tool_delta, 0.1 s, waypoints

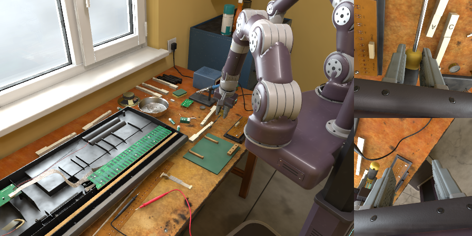R 420 512 1224, 0 100 0, 100 0 9, 60. L 229 720 1087, -2 98 17, -83 -11 55, 25. Base. Camera 1553, 2 57 82, 100 -4 0

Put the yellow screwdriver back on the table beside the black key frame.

R499499500500501501500 L451491540513514518490 B500500500
